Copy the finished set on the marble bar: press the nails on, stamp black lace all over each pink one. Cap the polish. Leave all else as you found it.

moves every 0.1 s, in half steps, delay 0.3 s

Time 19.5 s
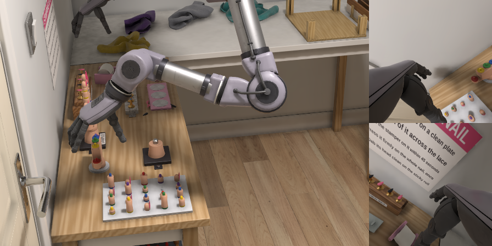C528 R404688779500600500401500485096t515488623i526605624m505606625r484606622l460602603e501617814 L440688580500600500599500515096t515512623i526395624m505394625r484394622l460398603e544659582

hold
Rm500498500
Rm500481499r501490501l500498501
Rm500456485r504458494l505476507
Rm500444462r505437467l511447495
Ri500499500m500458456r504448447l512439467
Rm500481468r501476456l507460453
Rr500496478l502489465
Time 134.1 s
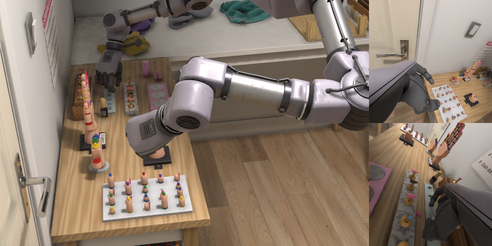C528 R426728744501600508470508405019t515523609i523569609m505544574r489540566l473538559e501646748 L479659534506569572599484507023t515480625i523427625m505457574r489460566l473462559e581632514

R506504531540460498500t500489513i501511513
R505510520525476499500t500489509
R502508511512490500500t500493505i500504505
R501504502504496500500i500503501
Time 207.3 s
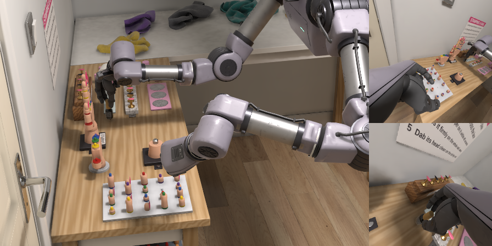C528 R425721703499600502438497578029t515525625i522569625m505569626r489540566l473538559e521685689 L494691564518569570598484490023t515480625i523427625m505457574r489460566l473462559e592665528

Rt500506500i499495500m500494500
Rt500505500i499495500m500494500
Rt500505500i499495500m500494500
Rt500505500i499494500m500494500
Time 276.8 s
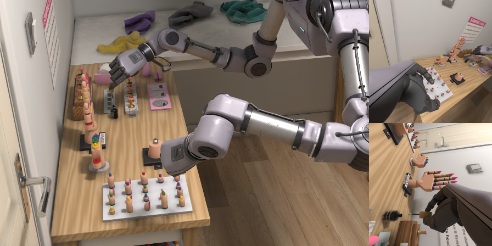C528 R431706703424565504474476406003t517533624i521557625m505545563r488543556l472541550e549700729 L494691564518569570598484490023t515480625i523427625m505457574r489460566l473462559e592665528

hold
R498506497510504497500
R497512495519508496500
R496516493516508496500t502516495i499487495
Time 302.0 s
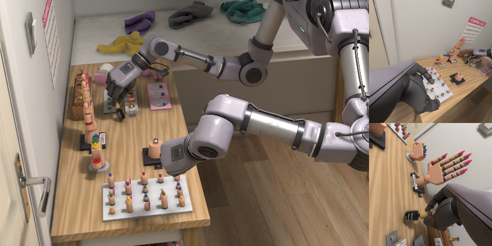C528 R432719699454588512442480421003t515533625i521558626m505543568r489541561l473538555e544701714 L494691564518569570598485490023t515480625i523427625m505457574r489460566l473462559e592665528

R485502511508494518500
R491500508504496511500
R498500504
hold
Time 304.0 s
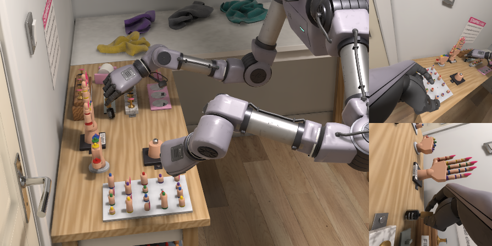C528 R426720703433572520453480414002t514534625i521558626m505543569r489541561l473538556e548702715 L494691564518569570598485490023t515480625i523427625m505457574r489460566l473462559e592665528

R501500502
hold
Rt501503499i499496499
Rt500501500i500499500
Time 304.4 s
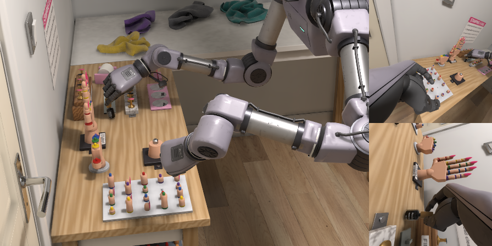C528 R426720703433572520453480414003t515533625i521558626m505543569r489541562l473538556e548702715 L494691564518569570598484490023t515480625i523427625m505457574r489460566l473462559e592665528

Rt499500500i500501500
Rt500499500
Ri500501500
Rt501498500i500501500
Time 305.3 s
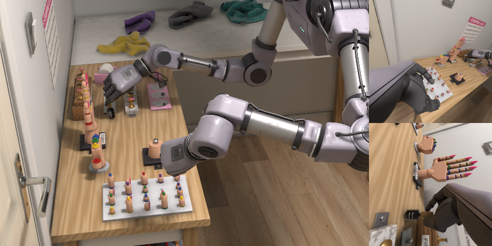C528 R427720703434572520453480414007t515531625i522561626m505543569r489541562l473538556e547702716 L494691564518569570598484490023t515480625i523427625m505457574r489460566l473462559e592665528

Rm500500502
Rr500500501l500500501
hold
hold
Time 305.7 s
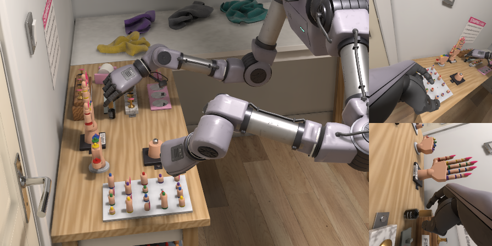C528 R427720703434572520453480414018t514523625i523570626m505543573r489540565l473538559e547702716 L494691564518569570598484490023t515480625i523427625m505457574r489460566l473462559e592665528

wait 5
R507488496
R513474495
R516464496
R516458496
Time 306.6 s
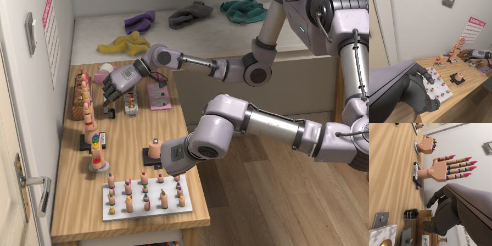C528 R427720703434572520453480414019t514523625i523570626m505543574r489540566l473538559e547702716 L494691564518569570598484490023t515480625i523427625m505457574r489460566l473462559e592665528

R511446496
R508438498
R502440499
R501454502
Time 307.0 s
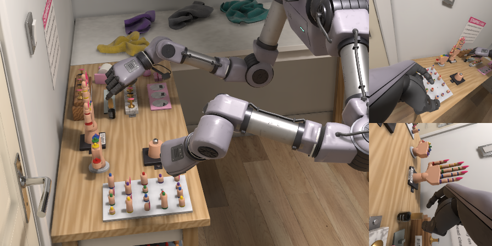C528 R430712702434572520453480414019t514523625i523570626m505543574r489540566l473538559e549702715 L494691564518569570598484490023t515480625i523427625m505457574r489460566l473462559e592665528

R500472500
hold
hold
hold
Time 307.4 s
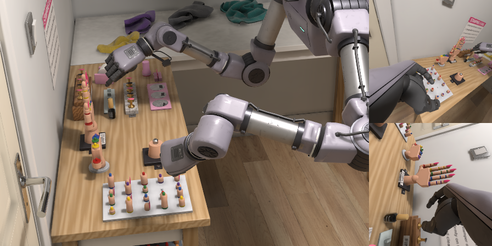C528 R431701702434572520453480414019t514523625i523570626m505543574r489540566l473538559e546701715 L494691564518569570598485490023t515480625i523427625m505457574r489460566l473462559e592665528

hold
Rt501499500i500502500m500500501
Rt500492501i501510502m500501512
Rt500479501i502519501m500510532
Rt500471499i503529499m500538547
Rt501473497i502525497m500559538
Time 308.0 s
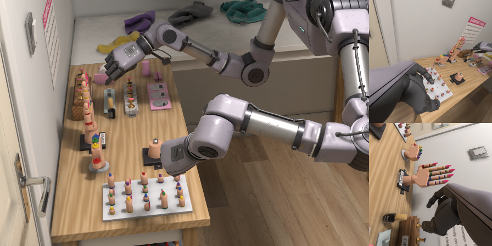C528 R431700702434572520453480414020t515522625i523572626m505543575r489540566l473538559e545701714 L494691564518569570598484490023t515480625i523427625m505457574r489460566l473462559e592665528

Rm500546519
Rt500492498m500527502
Rm500512499
hold
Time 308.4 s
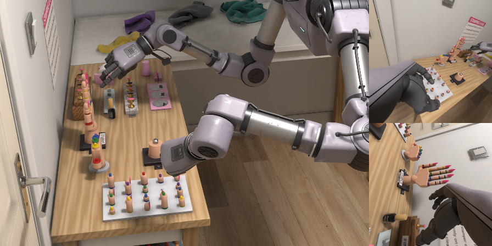C528 R431700702434572520453480414088t515492624i526603625m505587626r489540566l473538559e545701714 L494691564518569570598484490023t515480625i523427625m505457574r489460566l473462559e592665528

hold
R498504501492508491500t500507501i500498500m500496500
R494510501485518478500t500511501i499494500m500491500
R484518500473534460500t500513501i499491500m500489500
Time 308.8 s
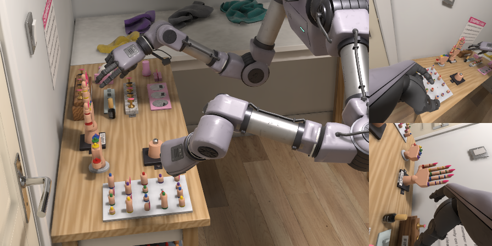C528 R431700702434572520453480414096t515487623i526604625m505606625r489540566l473538559e545701714 L494691564518569570598484490023t515480625i523427625m505457574r489460566l473462559e592665528

R479526500462548446500t500512500i499491499m500489500
R479530503457552442500t500511500i499492499m500489500
R480532505457552442500t500511500i499491500m500489500
R484524504467540454500t500511500i499490500m500489500
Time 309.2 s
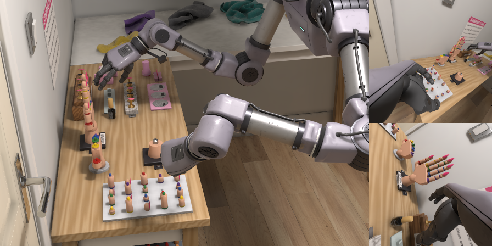C528 R429704702454587518435480427082t515499624i525595626m505597625r489540566l473538559e540699712 L494691564518569570598484490023t515480625i523427625m505457574r489460566l473462559e592665528

R490516503480528470500t500512500i499489500m500489500
R497508502491514484500t500511500i499489500m500489500
Rt500510500i499489500m500488500
Rt500500501i500496500m500499500
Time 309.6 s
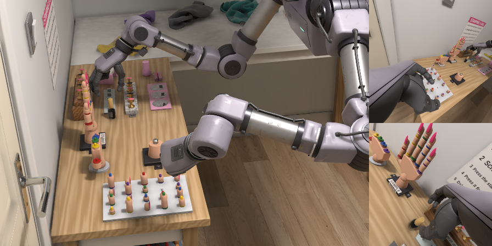C528 R427710702493600501410495457056t515513624i524584625m505583625r489540566l473538559e527693712 L494691564518569570598485490023t515480625i523427625m505457574r489460566l473462559e592665528

Rt500501500m500499500r500500499l500500499
Rt500499500i500499500m500499500r500500501l500500501
Rt500504500i500495500m500495500r500500501l500500501
Rr500500501l500500501
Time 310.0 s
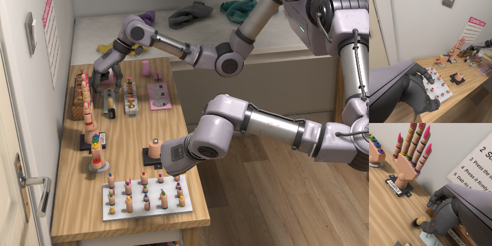C528 R427711702498600499408498461037t515521625i523573625m505573625r489540566l473538559e525691712 L494691564518569570598484490023t515480625i523427625m505457574r489460566l473462559e592665528

Rt500501500i500500501m500499500
Rt500503499i500499500m500498500r500500498l500500498
Rt500501500m500499500r500500499l500500499
hold
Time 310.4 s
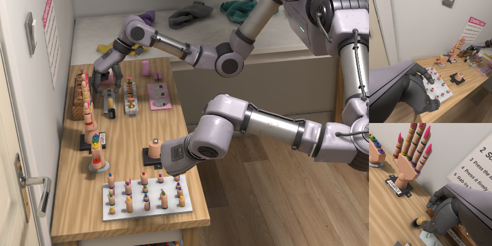C528 R427711702498600499408498460030t515525624i523570626m505569625r489540566l473538559e525691712 L494691564518569570598484490023t515480625i523427625m505457574r489460566l473462559e592665528

Ri500499500r500500501
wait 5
R503518501
R504536502
R505548501
R503544501
R500526500
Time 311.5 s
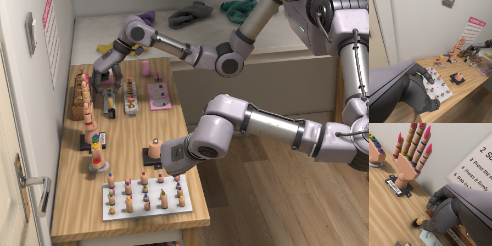C528 R427712702498600499408498460029t515525625i522569625m505569625r489540566l473538559e525691712 L494691564518569570598485490023t515480625i523427625m505457574r489460566l473462559e592665528

hold
hold
Rt500502500i500498500m500498500
Rt500506500i500495500m500495500
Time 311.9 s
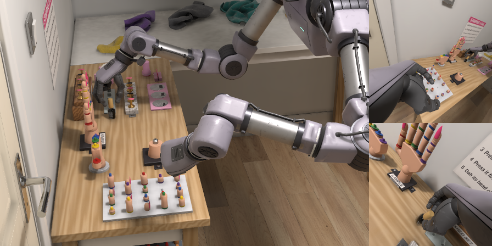C528 R428720703498600499408498460029t515525625i522569625m505569625r489540566l473538559e528693712 L494691564518569570598484490023t515480625i523427625m505457574r489460566l473462559e592665528

hold
Rt500505500i500495500m500495500
Rt500505500i500495500m500495500
Rt500505500i500495500m500495500
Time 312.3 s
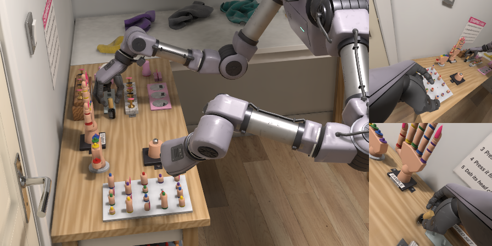C528 R428720703498600499408498460023t515528625i522566625m505566625r489540566l473538559e528693712 L494691564518569570598484490023t515480625i523427625m505457574r489460566l473462559e592665528

Rt500505500i499494500m500495500
Rt500505500i499494500m500495500
Rt500500499i499494500m500500499
Rt501510497i500496498m500496498r500500499
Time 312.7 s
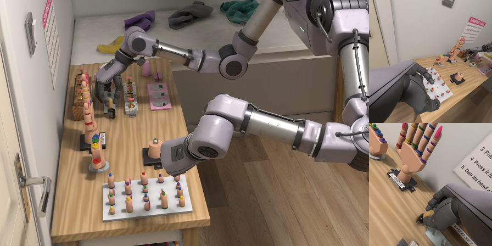C528 R428720703498600499408498460011t515534625i522560626m505560625r489540566l473538559e528693712 L494691564518569570598484490023t515480625i523427625m505457574r489460566l473462559e592665528

Rt502520492i499493496m500492496r500500497l500500498
Rt502521493
Rt502518494i499492497r500500497l500500497
R500500500r500500497
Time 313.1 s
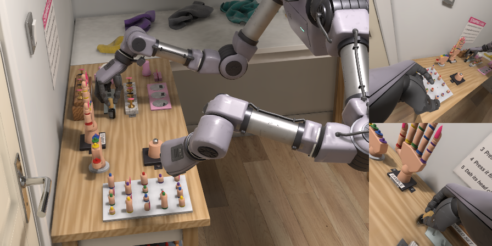C528 R428720703498600499408498460009t515534625i521557626m505558625r489540566l473538559e528693712 L494691564518569570598484490023t515480625i523427625m505457574r489460566l473462559e592665528

Ri499491497l500500498
Rt501518494m500491496r500500497l500500498
hold
R500502500t502519493i499490496r500501497l500501498
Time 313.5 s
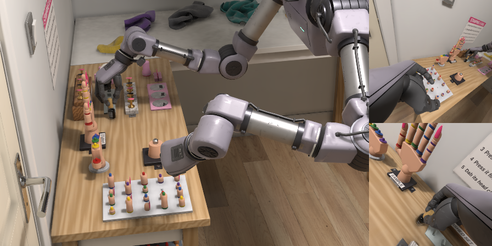C528 R428720703498600499408498460007t515536624i521558625m505558625r489540562l473538556e528693712 L494691564518569570598484490023t515480625i523427625m505457574r489460566l473462559e592665528

R503508501r500501497l500501498
R506516499t502520492l500501498
R506516499500502500500t502522491i499489496m500489495r500501498l500501498
R504516500500510500500t502524490i499488496
R503514501499540498500r500502499l500501499
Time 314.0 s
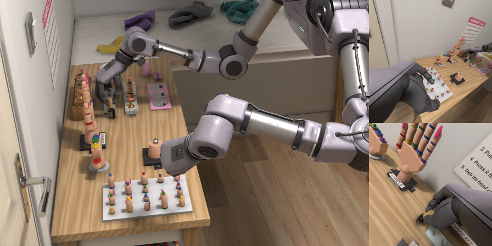C528 R428721703497600499408497460007t515536624i521558625m505558625r488541557l473538553e528693712 L494691564518569570598485490023t515480625i523427625m505457574r489460566l473462559e592665528

R503514498499574498500l500501499
R502516496501592497500
R503516498501594497500
R502516499501596497500
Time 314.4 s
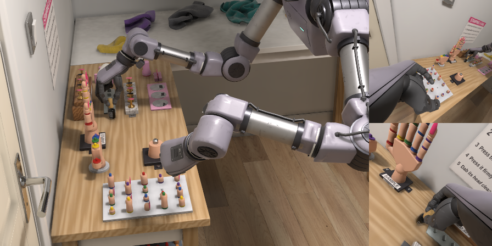C528 R428721703497600499402497479007t515536624i521557625m505558625r488542556l472539551e530694710 L494691564518569570598485490023t515480625i523427625m505457574r489460566l473462559e592665528

R502516499502594499500
R502516499502596499500
R503514501502590499500
R503514501502558499500t506524490i499491496
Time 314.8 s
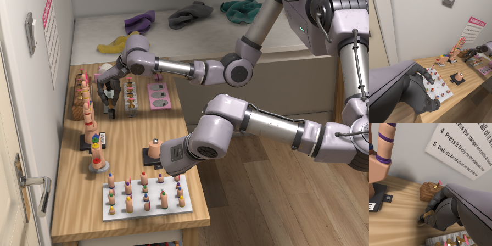C528 R428721702497600500411498545007t514536624i521556625m505558625r488543556l472540551e531693695 L494691564518569570598485490023t515480625i523427625m505457574r489460566l473462559e592665528

hold
hold
R504514502499490498500
R505514501499450498500
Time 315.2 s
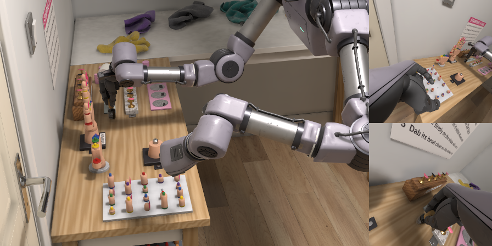C528 R427721702497600502444497583006t513536624i521555625m505558625r488543556l472540551e523686688 L494691564518569570598485490023t515480625i523427625m505457574r489460566l473462559e592665528

R507514500499410498500
R508514502499388498500
R505514501500384500500
R505514501500382500500
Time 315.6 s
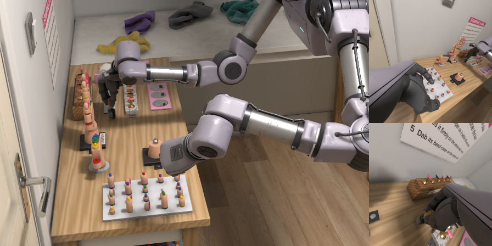C528 R427721702498600501426497568007t515536624i521556625m505558625r488543556l472540551e525688689 L494691564518569570598485490023t515480625i523427625m505457574r489460566l473462559e592665528

R505514501500382500500
R505514501499384498500
R505514501499392498500i499488496m500491496
R505512501497428499500
